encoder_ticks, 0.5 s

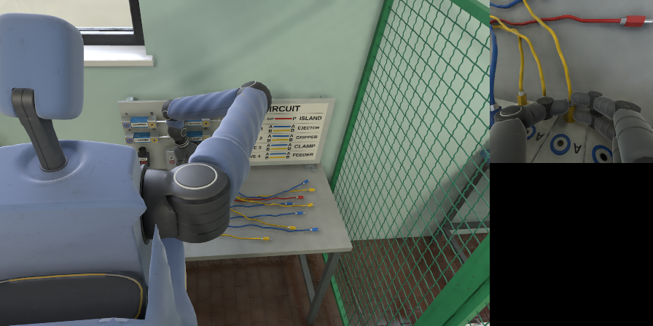R joints 81 23 -114 77 -70 -14 56, 851 -213 71, 9 -24 -97, 0 97 -24, 3, tips 0 -15 158, 15 8 161, -15 14 161. Torso joints 915. Base. Camera -428 -253 1289, 73 -11 -68, -11 -99 5
2974,2312,752,2920,1247,1884,2680,3,0,-15,158,15,8,161,-15,14,161,915,0,0,2048

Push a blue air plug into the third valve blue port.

2975,2313,754,2925,1245,1884,2683,24,0,-24,159,15,22,160,-15,24,160,915,0,0,2048
